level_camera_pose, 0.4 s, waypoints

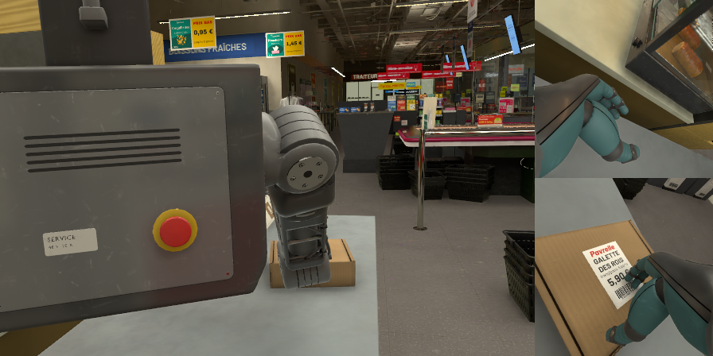R 72 429 1230, -18 98 -8, 87 20 45, 78, tips 15 7 124, 21 103 122, 4 98 122, -12 86 122. L -378 356 1099, 17 38 91, 88 -47 3, 52, tips 15 -13 125, 21 -80 126, 3 -81 125, -13 -81 121. Base. Camera 1344, -1 17 99, 100 4 0
R518607557482598492587520545078t500500500i500500500m500500500r500500500 L406589525517538591588453503052t500500500i500500500m500500500r500500500 B500500500

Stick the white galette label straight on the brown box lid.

R516609556483598492587519545074t500500499i500494503m500494503r500501500 L406589524518538591588453502053t500501500
